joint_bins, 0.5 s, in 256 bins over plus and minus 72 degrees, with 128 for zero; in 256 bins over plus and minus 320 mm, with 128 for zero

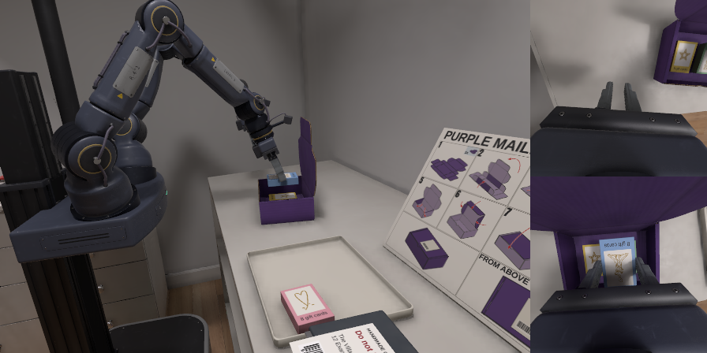R joints -35 47 -18 96 -30 32 52, 543 -56 123, 34 -5 -94, -13 -99 0, 60. L joints -3 27 -1 101 -26 43 9, 510 221 166, 21 -3 -98, -14 -99 0, 20. Torso joints 509. Base. Camera 355 -976 387, 14 95 -28, 98 -17 -8

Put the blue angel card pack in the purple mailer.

121 140 131 113 132 136 135 121 128 128 128 128 128 128 128 47 128 128 128 128
